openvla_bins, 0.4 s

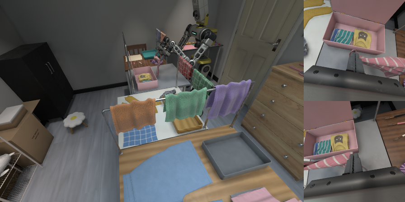R 51 -581 1585, -59 72 37, -26 -60 75, 2. L 101 -463 1433, -59 70 41, -20 -62 76, 1. Base. Camera 1583, -6 -77 -64

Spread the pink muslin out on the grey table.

129 109 115 129 135 137 8 123 112 113 126 125 132 0 128 128 128
